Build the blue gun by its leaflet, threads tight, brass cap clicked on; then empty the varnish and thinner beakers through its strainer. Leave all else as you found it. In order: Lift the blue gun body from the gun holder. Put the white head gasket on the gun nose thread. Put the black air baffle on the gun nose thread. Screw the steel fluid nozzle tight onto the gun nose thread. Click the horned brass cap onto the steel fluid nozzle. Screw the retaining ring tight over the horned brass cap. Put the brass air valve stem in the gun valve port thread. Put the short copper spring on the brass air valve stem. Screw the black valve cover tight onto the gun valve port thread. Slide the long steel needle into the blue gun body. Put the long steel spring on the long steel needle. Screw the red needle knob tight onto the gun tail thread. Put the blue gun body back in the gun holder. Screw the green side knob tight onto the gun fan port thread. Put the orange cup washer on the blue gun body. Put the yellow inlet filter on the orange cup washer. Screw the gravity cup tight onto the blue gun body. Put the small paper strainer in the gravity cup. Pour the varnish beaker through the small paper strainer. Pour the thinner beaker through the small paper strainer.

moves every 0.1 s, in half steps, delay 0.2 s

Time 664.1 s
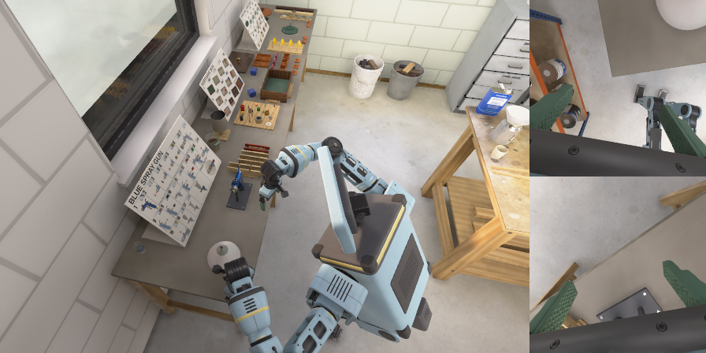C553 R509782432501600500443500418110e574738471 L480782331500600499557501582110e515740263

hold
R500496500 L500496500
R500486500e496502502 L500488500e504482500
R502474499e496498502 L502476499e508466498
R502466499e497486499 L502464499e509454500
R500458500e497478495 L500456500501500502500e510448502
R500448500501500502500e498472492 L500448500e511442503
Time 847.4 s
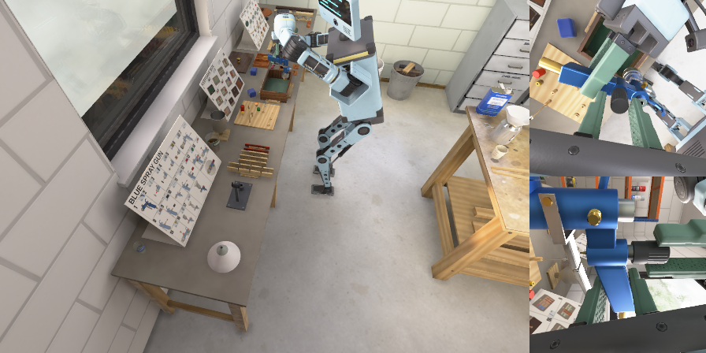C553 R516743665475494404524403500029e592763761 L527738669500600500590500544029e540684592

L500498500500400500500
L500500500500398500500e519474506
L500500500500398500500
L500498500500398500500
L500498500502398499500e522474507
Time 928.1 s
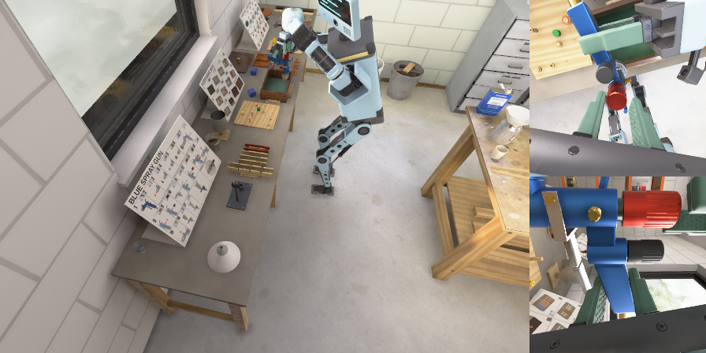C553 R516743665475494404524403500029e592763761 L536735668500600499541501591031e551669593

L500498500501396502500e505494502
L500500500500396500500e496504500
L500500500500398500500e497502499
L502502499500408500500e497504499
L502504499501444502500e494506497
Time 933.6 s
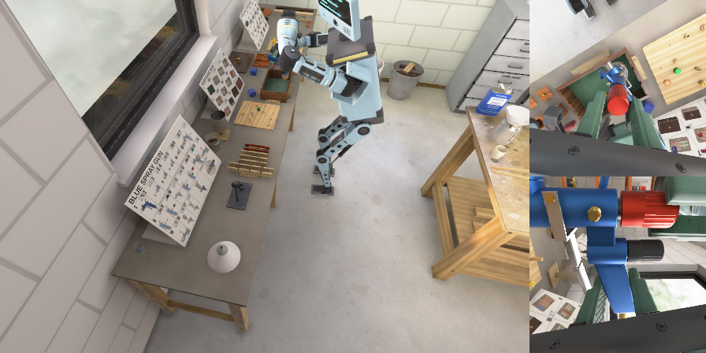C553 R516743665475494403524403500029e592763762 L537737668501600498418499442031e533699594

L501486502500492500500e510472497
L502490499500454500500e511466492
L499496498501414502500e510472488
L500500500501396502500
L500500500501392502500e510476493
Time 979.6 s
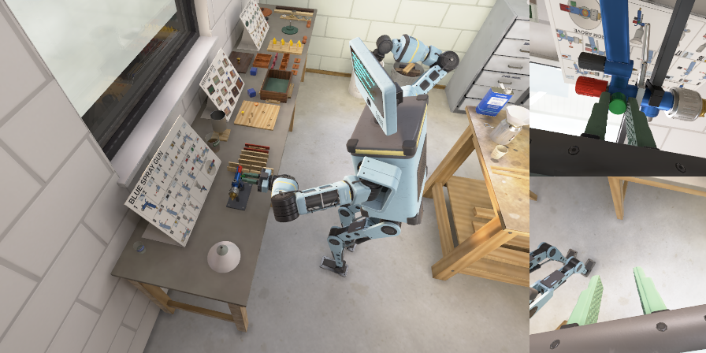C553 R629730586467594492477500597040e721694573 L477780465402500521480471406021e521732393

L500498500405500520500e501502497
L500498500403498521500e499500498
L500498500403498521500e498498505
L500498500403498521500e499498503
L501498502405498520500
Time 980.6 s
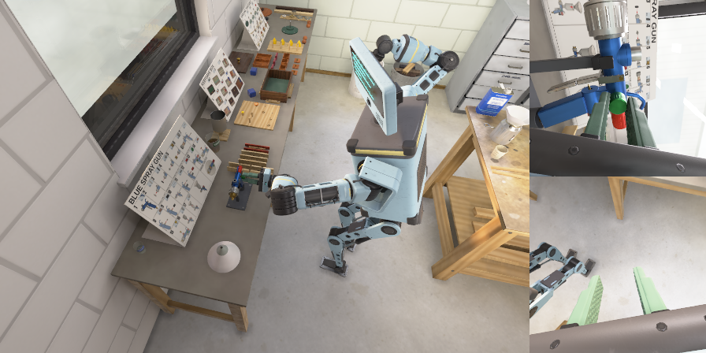C553 R629730586467594492477500597040e721694573 L477780465402501521509412546021e520725400

hold
L498496501501500502500
hold
L498496501501500502513
hold
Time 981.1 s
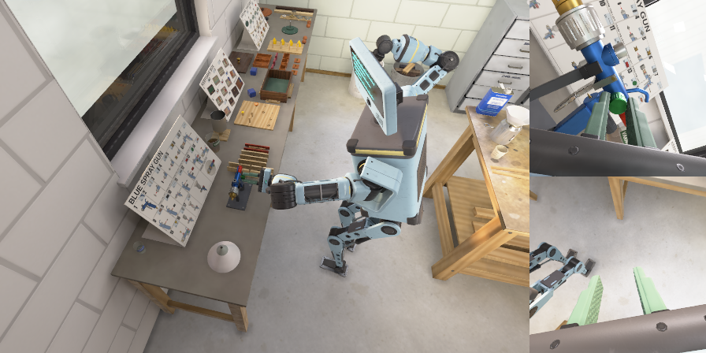C553 R629730586467594492477500597040e721694573 L477780465402501521512419558021e520724401

hold
L502504499
L502504499522502495500
L502504499565502486500
L502502499595502480500
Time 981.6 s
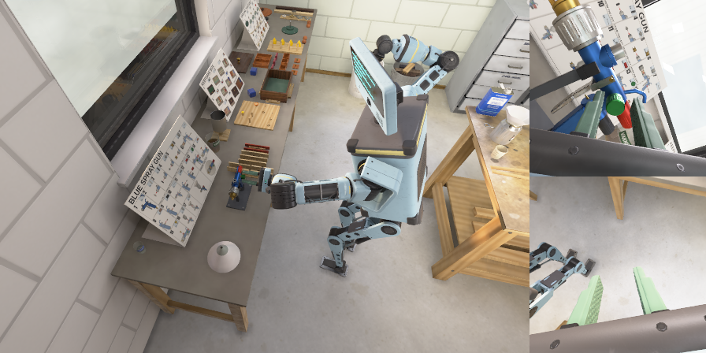C553 R629730586467594492477500597040e721694573 L477780466402500521511415552034e520724400

L500502500606502479500e510542463
L500502500606502479500
L500502500606502479500
L500500500606502479500e513536473
L500500500606502479500
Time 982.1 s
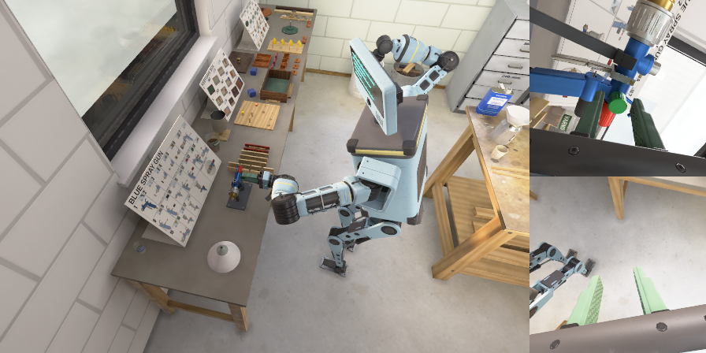C553 R629730586467594492477500597040e721694573 L477780466402500521491409460034e523736390

L500500500606502479500
L502502499606502479500e513532482
L500500500608502478500
L501500502606502479500
L500500500604500480500e514528488
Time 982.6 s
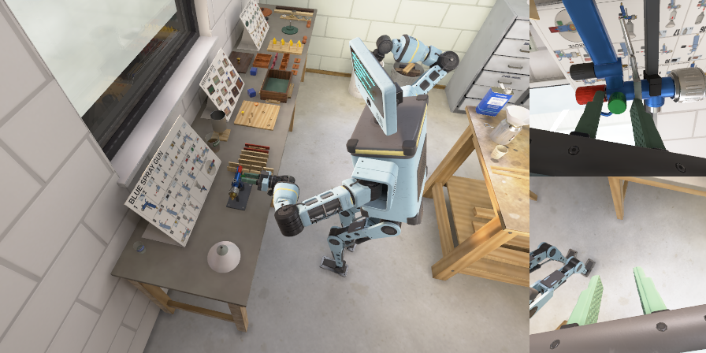C553 R629730586467594492477500597040e721694573 L477780466402500522478498402034e527745384

L500502500605500477500
L500500500606502479500
L502502499606502479500e514526488
L500500500606500479500
L501500502605500477500
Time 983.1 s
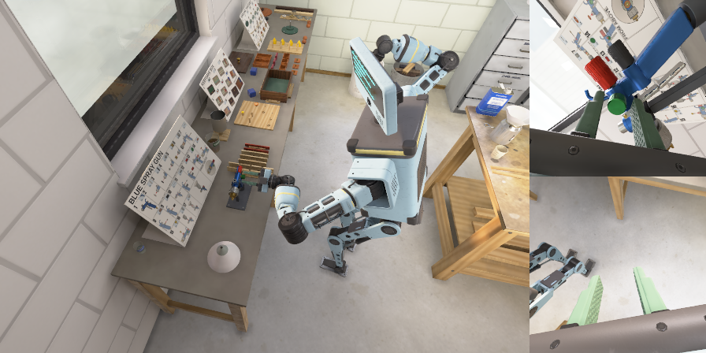C553 R629730586467594492477500597040e721694573 L477780465402500522486579440034e531753381

L501502502605502477500e514526493
L500500500606502479500
L500500500606500479500
L502500499606500479500e516524496
L501502502606502479500
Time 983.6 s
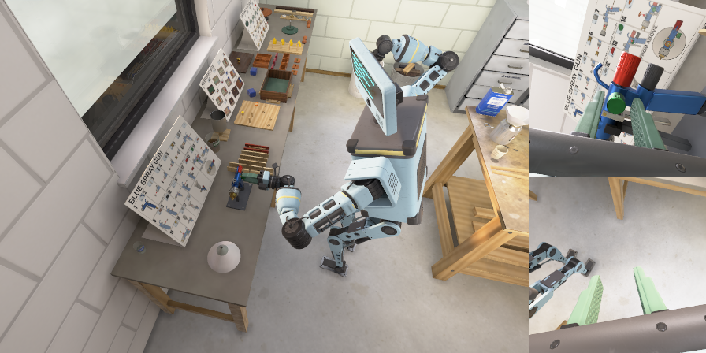C553 R629730586467594492477500597040e721694573 L477780465402500521507594534034e535761379

L501500502608502478500
L500502500607500476500e519528497
L500500500605500477500
L501500502606500479500e520528499
L502502499606500479500
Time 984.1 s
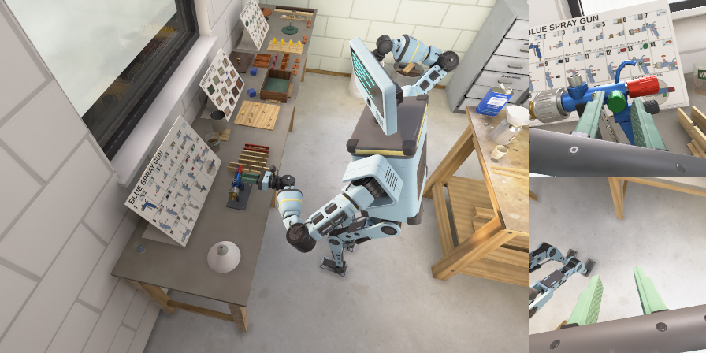C553 R629730586467594492477500597040e721694573 L477780466402500521521509597034e540768378

L500500500606500479500e522528500
L501500502606500479500
L501500502606502479500e527532504
L500502500605502477500
L500500500583500482500e522526504
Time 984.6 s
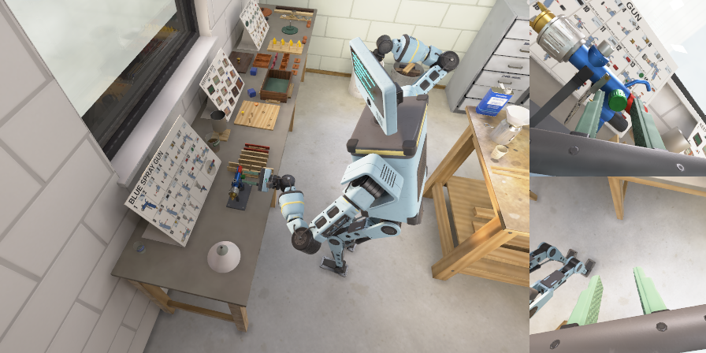C553 R629730586467594492477500597040e721694573 L477780466402500521514426565034e547777379

L502500499538500491500
L500500500509500500500
hold
L500500500500500500500
L500500500500500500491
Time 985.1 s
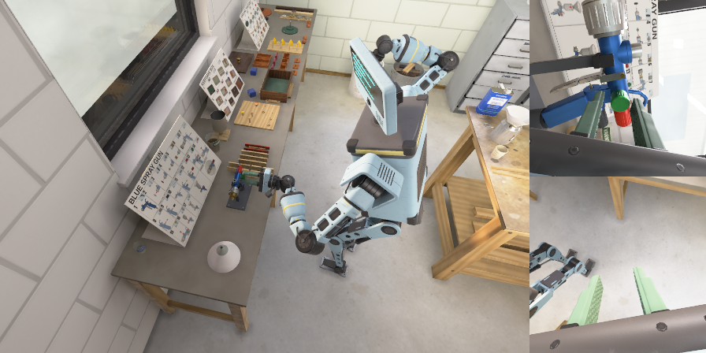C553 R629730586467594492477500597040e721694573 L477780465402500521508406533034e550780379

L500500500
L500500500500500500491
L500502500499500498491
hold
L497502499500500500492
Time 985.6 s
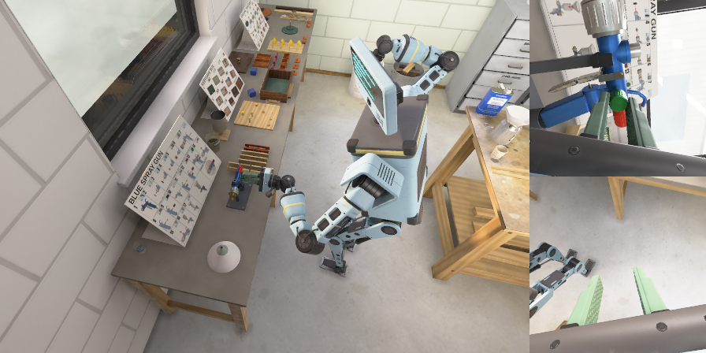C553 R629730586467594492477500597040e721694573 L477779466402500522507406533021e550780379

L497502499478500505500
L497502499435500514492e479478495
L497502499405500520500
L497500499397500522500e471466497
L497498499395500523500
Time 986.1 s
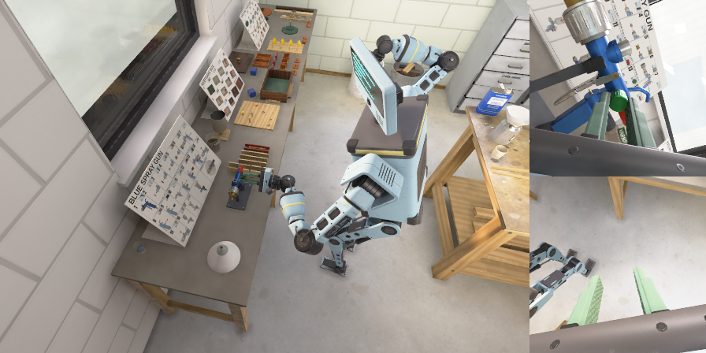C553 R629730586467594492477500597040e721694573 L477780466402500522515428568020e547777378

L497498499395500523500e473466500
L498496501398500524500
L498496501398500524500e477468503
L498496501397500522500
L498496501397500522500
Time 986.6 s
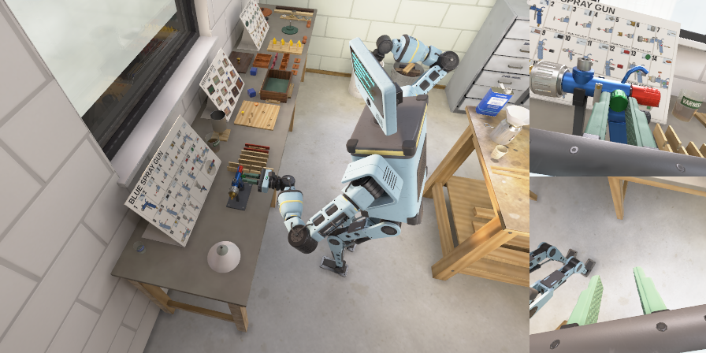C553 R629730586467594492477500597040e721694573 L477780466402500521521520596020e540768378

L500496500397500522500e479470504
L500496500398500524500
L500496500397500522500
L500498500397500522500e483474507
L500498500398500524500
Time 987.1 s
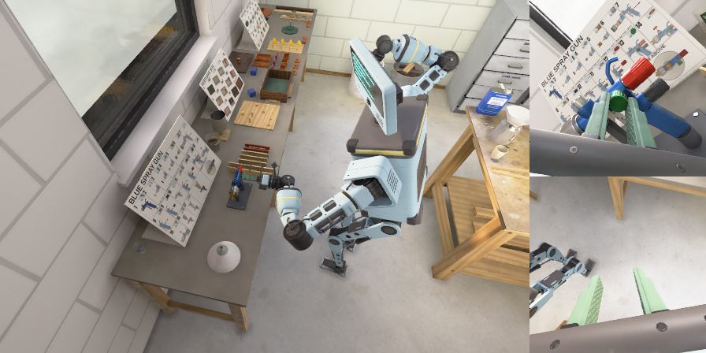C553 R629730586467594492477500597040e721694573 L477780466402500522508593535020e535760379

L500500500398498524500e482474509
L500500500397498522500
L498500501397500522500
L498500501397500522500e485472510
L498502501397500522500
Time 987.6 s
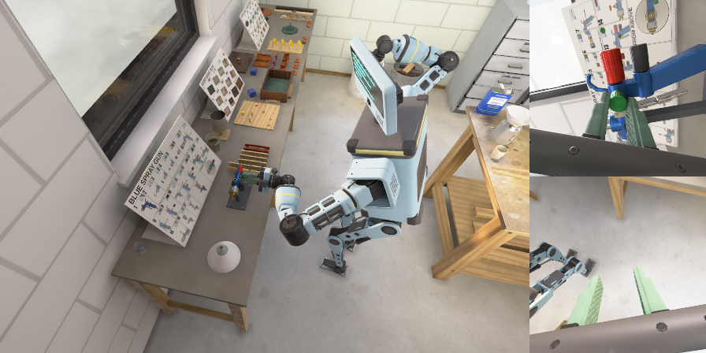C553 R629730586467594492477500597040e721694573 L477779466402500522488581443020e531753381

L496502500397498522500
L497502499397500522500e485472515
L497502499397500522500
L496502497397498522500
L496502497396498520500e485466519
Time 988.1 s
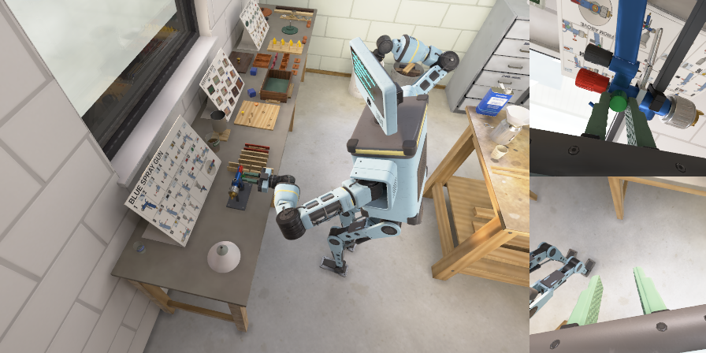C553 R629730586467594492477500597040e721694573 L477779466403500522478495403020e527745384

L496500497396496520500
L495500496397496522500
L496500497397498522500e487464523
L496500497397498522500
L496498497397498522500
